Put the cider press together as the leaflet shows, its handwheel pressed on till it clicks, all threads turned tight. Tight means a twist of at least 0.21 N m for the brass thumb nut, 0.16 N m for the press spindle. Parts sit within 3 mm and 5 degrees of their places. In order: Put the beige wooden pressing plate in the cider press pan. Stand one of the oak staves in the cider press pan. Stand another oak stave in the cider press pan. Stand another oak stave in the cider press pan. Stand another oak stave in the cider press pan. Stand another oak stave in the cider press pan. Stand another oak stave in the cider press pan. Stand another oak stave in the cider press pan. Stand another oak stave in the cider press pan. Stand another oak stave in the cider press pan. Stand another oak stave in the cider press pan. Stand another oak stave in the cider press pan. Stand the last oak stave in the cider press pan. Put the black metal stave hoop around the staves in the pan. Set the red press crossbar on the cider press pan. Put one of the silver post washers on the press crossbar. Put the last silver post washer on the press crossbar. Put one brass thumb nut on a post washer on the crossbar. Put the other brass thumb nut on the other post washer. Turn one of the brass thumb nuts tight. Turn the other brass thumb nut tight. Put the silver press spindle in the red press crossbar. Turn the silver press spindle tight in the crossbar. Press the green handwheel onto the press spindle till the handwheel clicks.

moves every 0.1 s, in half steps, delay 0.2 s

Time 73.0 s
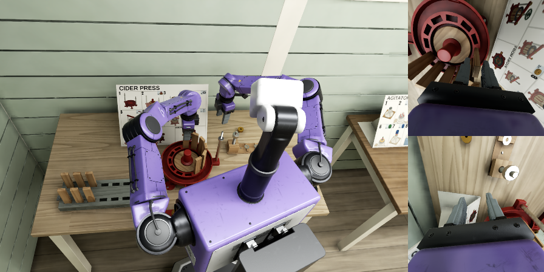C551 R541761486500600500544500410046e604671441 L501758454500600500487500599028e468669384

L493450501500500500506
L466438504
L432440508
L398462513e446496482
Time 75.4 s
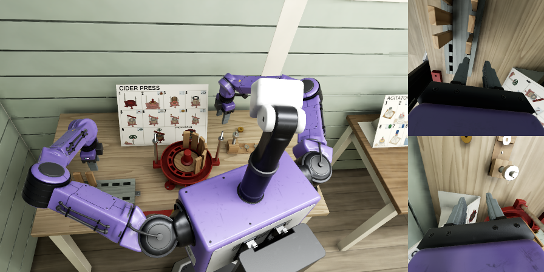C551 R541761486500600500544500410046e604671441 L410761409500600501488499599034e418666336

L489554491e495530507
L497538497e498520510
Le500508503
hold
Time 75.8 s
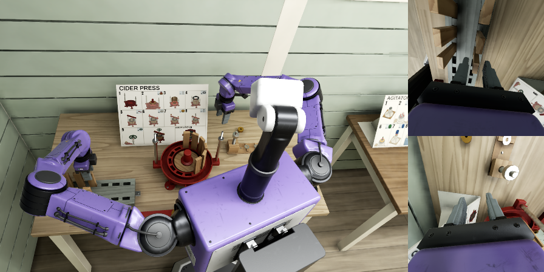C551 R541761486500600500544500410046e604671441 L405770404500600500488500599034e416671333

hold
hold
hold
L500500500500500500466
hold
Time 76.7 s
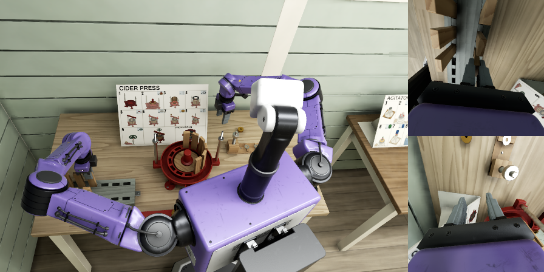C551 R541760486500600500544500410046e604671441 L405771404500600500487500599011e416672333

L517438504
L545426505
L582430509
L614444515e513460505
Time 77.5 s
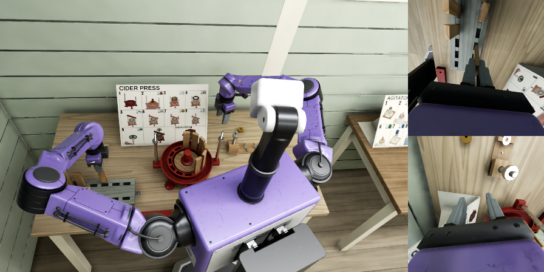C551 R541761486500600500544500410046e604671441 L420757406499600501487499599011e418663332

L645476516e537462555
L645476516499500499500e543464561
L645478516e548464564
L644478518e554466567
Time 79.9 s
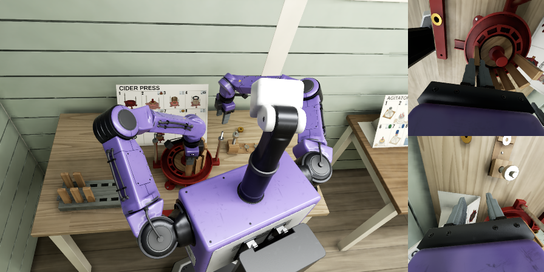C551 R541761486500600500544500410046e604671441 L505754417500600500487500599011e455650372

hold
L499506499
hold
hold
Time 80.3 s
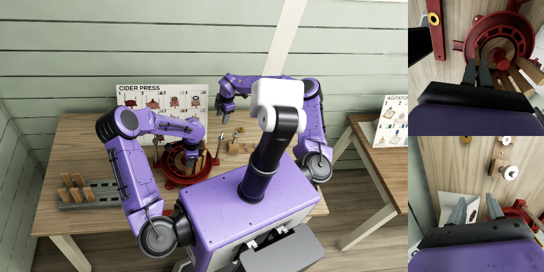C551 R541760486500600500544500410046e604671441 L505757417500600500487500599011e455651373

L500506500500500500517
hold
hold
hold
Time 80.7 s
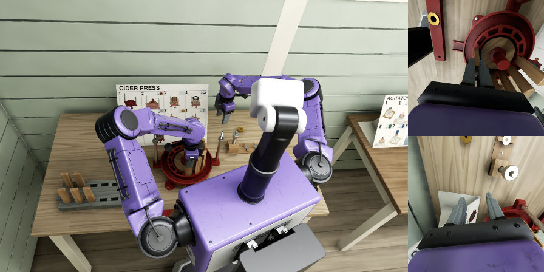C551 R541761486500600500544500410046e604671441 L505757417500600500487500599011e455651373

L500484500
L499460499
L483440494500500500506e477472469
L453436484e454470453
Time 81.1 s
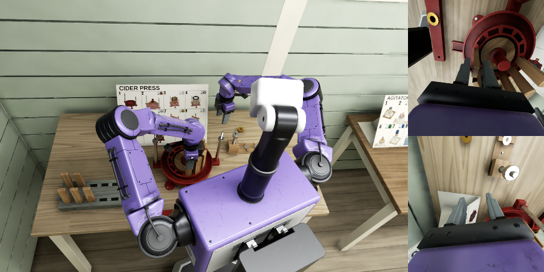C551 R541761486500600500544500410046e604671441 L505758417500600500487500599028e455652373

L418452475e432476438
L387478465e419488430
L370500459e414500424
L363512457e414510421
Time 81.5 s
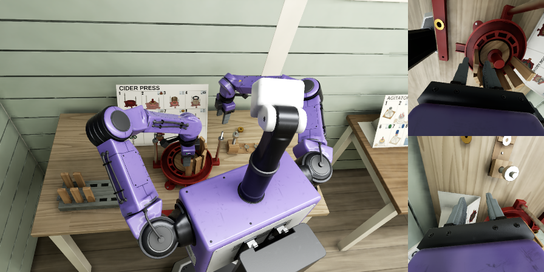C551 R542761486500600500544500410046e604671441 L500749415500600500487500599034e449647367

L363518457e416518417
L362520456e423520413
L362520456e429526411
L359520456e435530408
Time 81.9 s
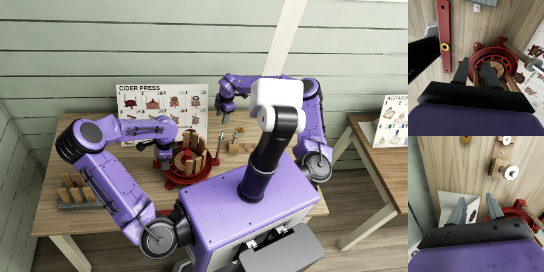C551 R541761486500600500544500410046e604671441 L479749409501600500487500599034e436648354

L360520457e440532405
L359520456e447538407
L360522457e454540409
L360522457e463542412
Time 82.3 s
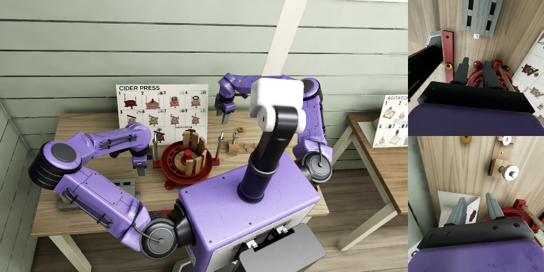C551 R541761486500600500544500410046e604671441 L457752402501600500487500599034e424652339

L360522457e470544417
L360524457e475546425
L360528457e479546433
L363532457e484544444
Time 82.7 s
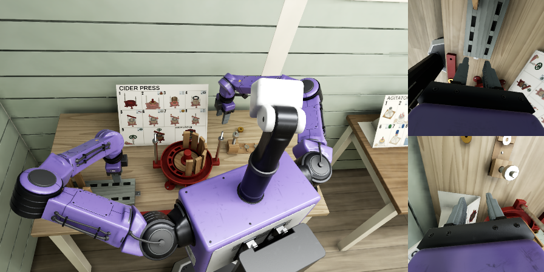C551 R541761486500600500544500410046e604671441 L435756395501600500487500599034e418659324

L384542462e489538464
L418552472e492532486
L451558485500500503500
L478558493
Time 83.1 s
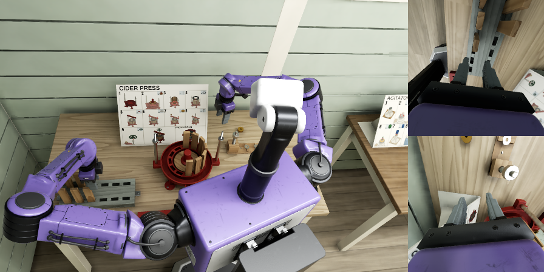C551 R541761486500600500544500410046e604671441 L414760389501600500487500599034e415666315

L490546498
L497530500
hold
L500504500
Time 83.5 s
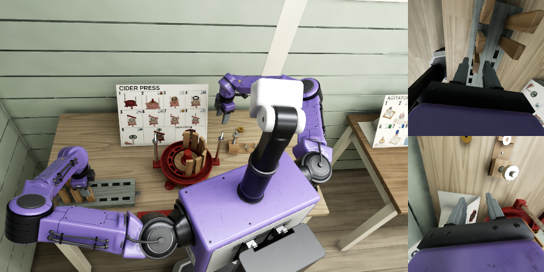C551 R541761486500600500544500410046e604671441 L408770387500600500487500599034e414669316

hold
hold
L500498500500500500466
hold
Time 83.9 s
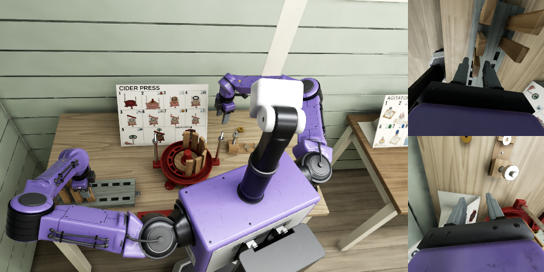C551 R541761486500600500544500410046e604671441 L408771387500600500488500599034e414670317

hold
hold
L500486500
L500460500
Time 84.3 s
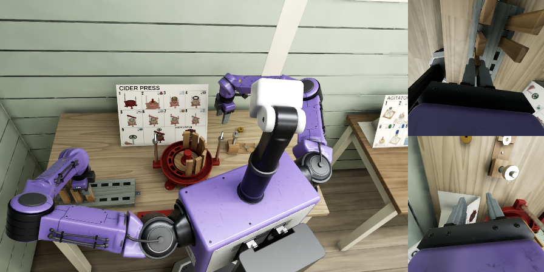C551 R541761486500600500544500410046e604671441 L407771387500600500488500599011e414670317

L518436505500502500500
L547424516500508500500e506474489
L584430529500514500500e508468509
L614442539499520499500e511462533
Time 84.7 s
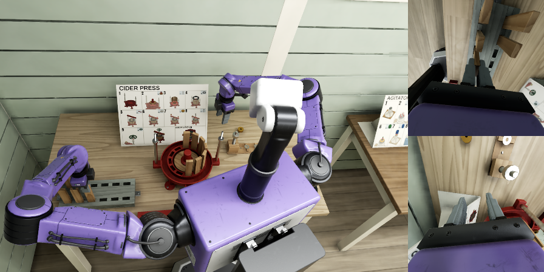C551 R541761486500600500544500410046e604671441 L408765387499600500488500599011e414668315

L631456545499524499500e516458556
L639466548499524499500e520456569
L639470548500524500500e525458580
L641474547500524500500e530460586
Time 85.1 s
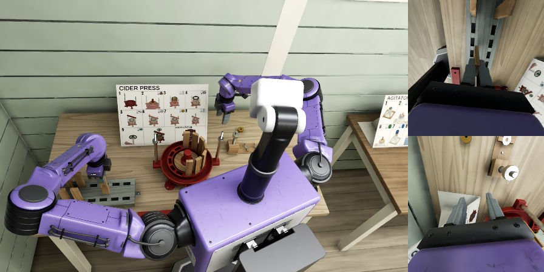C551 R541761486500600500544500410046e604671441 L426756393500600500499500600011e416662318

L642474549501524499500
L645476549501524499500
L644476550500524497500
L645478549500524497500e558474596
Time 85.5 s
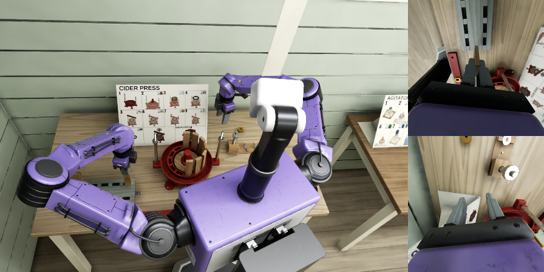C551 R541761486500600500544500410046e604671441 L448751401499600500512500599011e420656332

L644478550500524497500e562482595
L644480550501524499500e567488593
L642484549501524499500e574492592
L641492547501522499500e578502591
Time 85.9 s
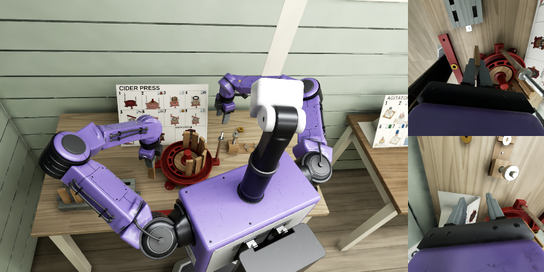C551 R541761486500600500544500410046e604671441 L470748409500600500525501597011e429650347

L620504542501520499500
L587520529501514499500
L549526518
L521522508
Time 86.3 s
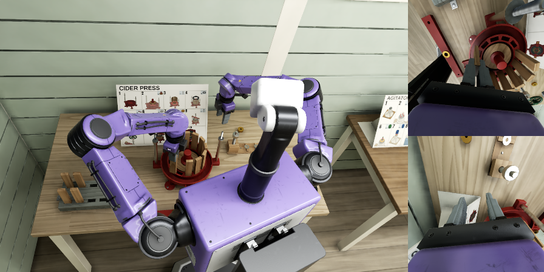C551 R541761486500600500544500410046e604671441 L491747417499600500536501593011e441650362

L507510505
hold
hold
hold
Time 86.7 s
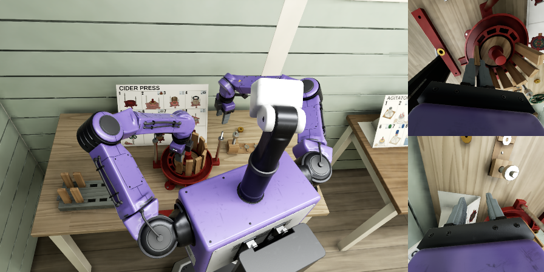C551 R541761486500600500544500410046e604671441 L495750418500600500538500592011e445652367

L500504500
L500512500
L500524500
L500532500
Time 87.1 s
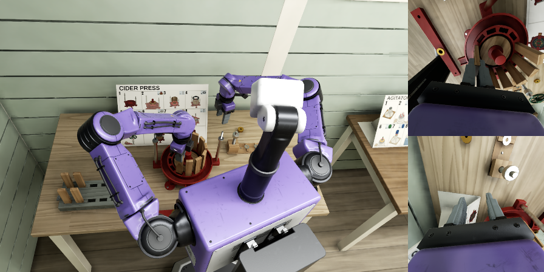C551 R541761486500600500544500410046e604671441 L496750418500600500538500592011e445652367

L500538500
L499538501
L499528501
hold
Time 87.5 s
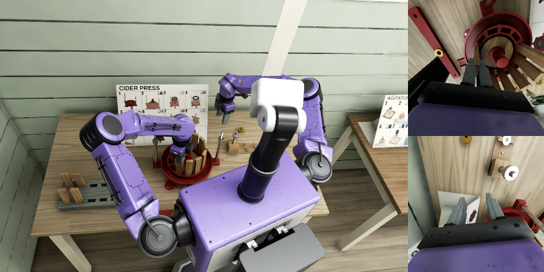C551 R541761486500600500544500410046e604671441 L496755418500600500538500592011e446654368

hold
L499504499
hold
hold
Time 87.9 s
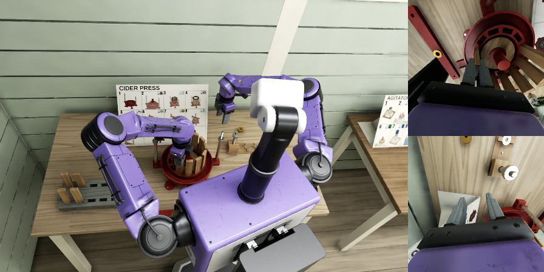C551 R541760486500600500544500410046e604671441 L496758418500600500538500592011e446655370

L500504500500502500517
hold
hold
L500500500
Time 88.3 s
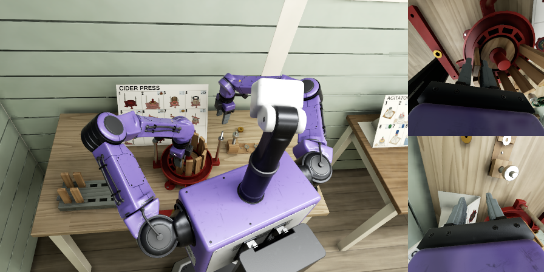C551 R541761486500600500544500410046e604671441 L496758418500600500539500592028e446655369

L500484500
L500460500
L483438496500496500506e483470470
L454426494500492500500e465466450
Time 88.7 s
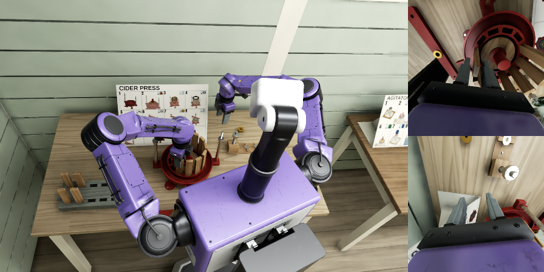C551 R541761486500600500544500410046e604671441 L496757418500600500539500592028e446656370

L417438487500486500500e446474435
L386462482499482501500e435486426
L365486480499480501500e430502423
L357504477499480501500
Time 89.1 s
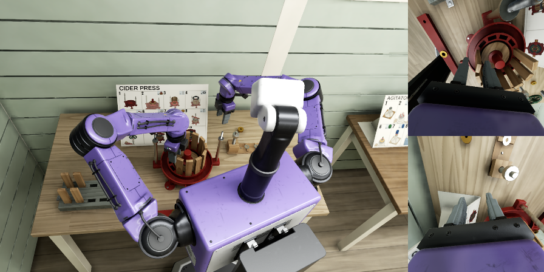C551 R542761486500600500544500410046e604671441 L488747417500600501535499594034e442651363

L354512480500480500500
L354518477500480500500
L355522478499478501500e446526430
L354524477499478501500e452532436
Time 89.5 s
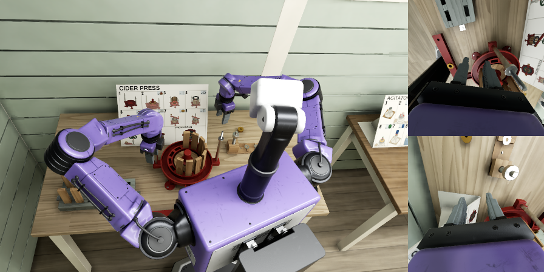C551 R541761486500600500544500410046e604671441 L466747414500600500524500597034e431651351

L355526478499478501500e459534440
L355526478499480501500e464534443
L357528477499480501500
L357528477499480501500
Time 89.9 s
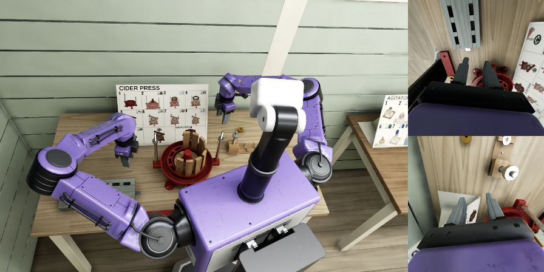C551 R541761486500600500544500410046e604671441 L443751410501600500512500599034e423656340

L357530477501478501500
L357532477501478501500
L358534478501480501500e484536479
L361538478499480501500e486542491
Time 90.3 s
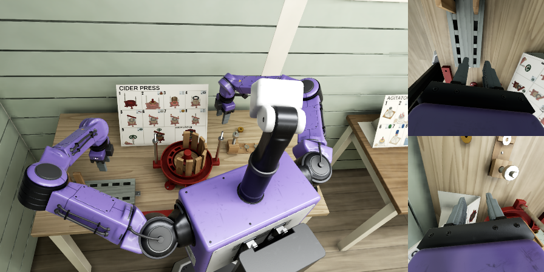C551 R541761486500600500544500410046e604671441 L420755407500600500501500600034e418662333

L380544482499482501500
L413554488
L449558492501492501500
L477558499
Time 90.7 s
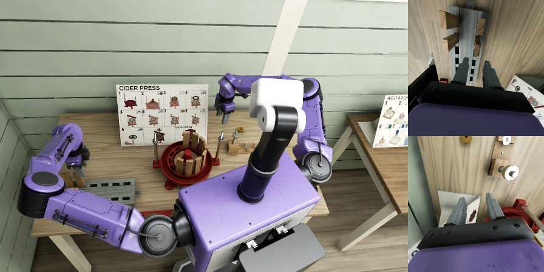C551 R541760486500600500544500410046e604671441 L398761403501600499490501600034e416668330

L493546501
hold
L501512501
hold
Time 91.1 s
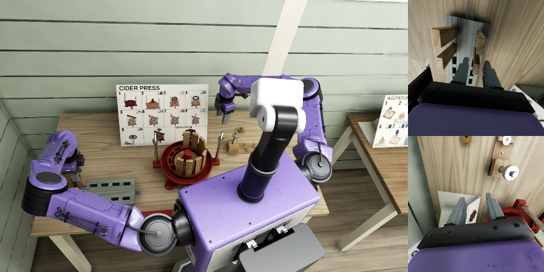C551 R541761486500600500544500410046e604671441 L394770403500600500488500599034e416673333

hold
hold
L500500500500500500466
hold
hold
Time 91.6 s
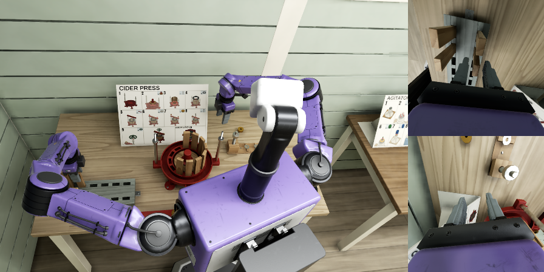C551 R541761486500600500544500410046e604671441 L394771403500600500488500599034e416673334

hold
L500496500
L500474500
L504448502
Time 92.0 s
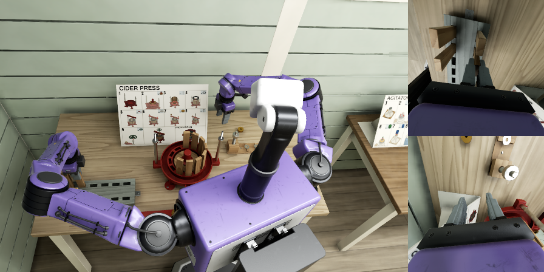C551 R541761486500600500544500410046e604671441 L394771403500600500488500599011e416673334

L519420512500496500500
L541408527500490500500
L572416548500486500500e516454518
L595436562499482499500e522460539
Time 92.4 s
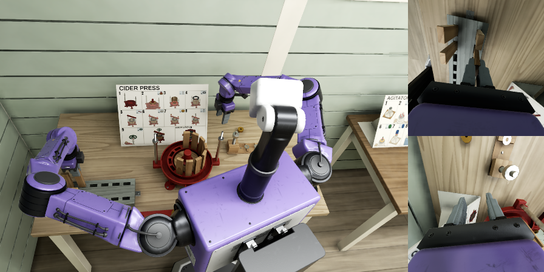C551 R541761486500600500544500410046e604671441 L395763404500600500487500599011e416670332

L611456574499482499500e529466558
L617468580499482499500e537468572
L621476582500482500500e542472578
L621480582500480500500e546478580
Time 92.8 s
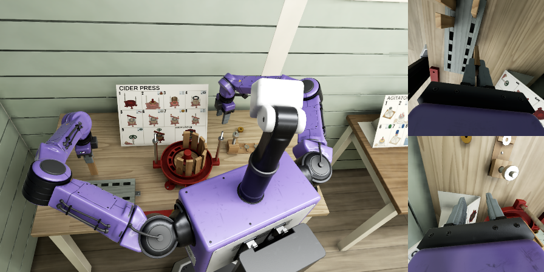C551 R541761486500600500544500410046e604671441 L410753413500600500478500597011e419663336

L623484580500480500500
L624486579501480499500
L624486576501482499500
L626486575501482499500
